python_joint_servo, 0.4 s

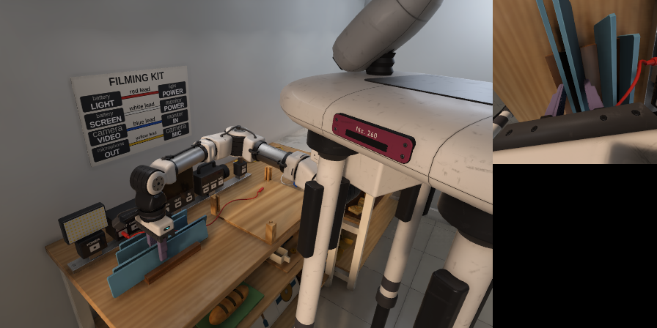R joints -18 96 -88 106 96 -90 10, 393 461 47, 0 0 -100, 91 41 0, 34. Torso joints 546. Base. Camera -280 520 606, 82 -40 -42, -43 -90 1
arm.servo_j([-0.316, 1.675, -1.535, 1.857, 1.683, -1.571, 0.177])
arm.gripper.move(0.034)
torso.move(0.546)
base.move(0.000, 0.000, 0.000)

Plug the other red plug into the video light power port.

arm.servo_j([-0.296, 1.671, -1.535, 1.889, 1.680, -1.569, 0.187])
arm.gripper.move(0.030)
